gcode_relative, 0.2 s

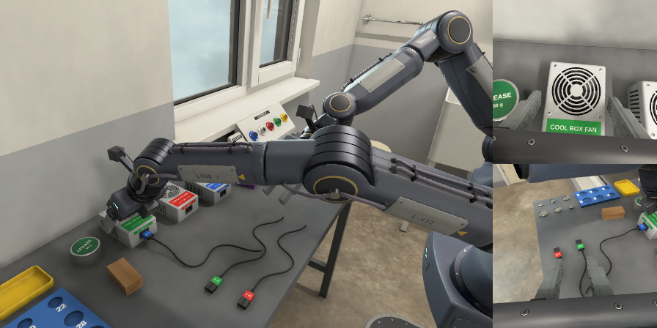R 478 277 161, 18 80 -57, 97 -23 0, 32. L 781 407 42, 56 -2 -83, -4 -100 0, 88. Camera 265 759 508, 45 -75 -48, -84 -54 6

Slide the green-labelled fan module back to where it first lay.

T2 G91 G1 X-23.1 Y-4.8 Z31.5
